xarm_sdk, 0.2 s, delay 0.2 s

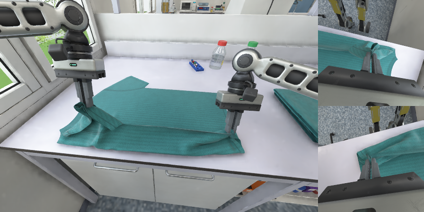R 405 -200 70, -39 -1 -92, 0 100 -1, 5. L 383 247 163, -35 0 -94, 0 100 0, 6. Base. Head 6 41. Camera 124 8 397, 75 7 -66, 10 -100 0
right.set_servo_cartesian([404.8, -200.4, 70.2, -179.6, -22.9, 179.7])
right.set_gripper_position(42)
left.set_servo_cartesian([383.3, 246.5, 162.8, 179.9, -20.8, 180.0])
left.set_gripper_position(48)
base.move(0.0, 0.0, 0.0)
head.move(5.7, 41.3)

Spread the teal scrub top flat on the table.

right.set_servo_cartesian([404.7, -200.4, 69.7, -179.6, -22.9, 179.7])
right.set_gripper_position(55)
left.set_servo_cartesian([385.2, 246.8, 161.9, 179.9, -20.7, 180.0])
left.set_gripper_position(58)
base.move(0.7, 0.0, 0.0)
